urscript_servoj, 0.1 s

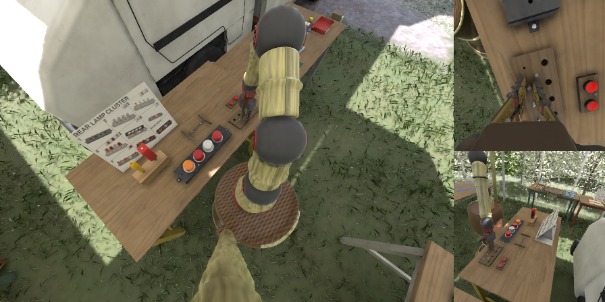R joints 37 15 40 97 0 28 -128, 430 -300 42, 0 0 -100, 100 3 0, 18. Torso joints 270. Base. Camera 24 152 897, 31 -24 -92, -60 -80 0
servoj([0.6453, 0.2703, 0.6991, 1.6892, -0.0005, 0.4833, -2.2417])
rq_move(221)
set_torso([0.270])
set_base([0.000, 0.000, 0.0000])

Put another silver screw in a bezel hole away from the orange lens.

servoj([0.6454, 0.2709, 0.7019, 1.6903, -0.0006, 0.4768, -2.2416])
